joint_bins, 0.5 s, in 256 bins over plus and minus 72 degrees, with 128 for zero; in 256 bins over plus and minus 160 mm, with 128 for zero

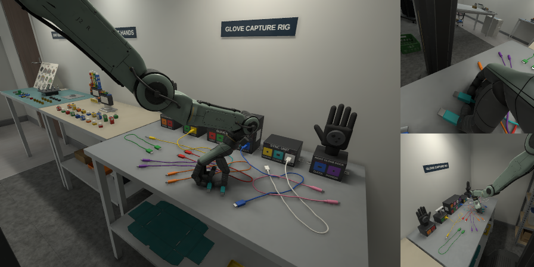R joints 31 34 39 3 -110 -141, 433 -246 -1, -28 -21 -94, -46 89 -7, 13, tips 22 34 129, 23 79 131, 8 53 90, -14 48 80. Torso joints 734. Base. Camera -71 -559 467, 74 53 -40, 59 -81 1

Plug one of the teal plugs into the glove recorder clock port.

129 127 130 128 127 127 29 128 128 128 127 128 128 128 128 128 128 128 128 128 128 128 128
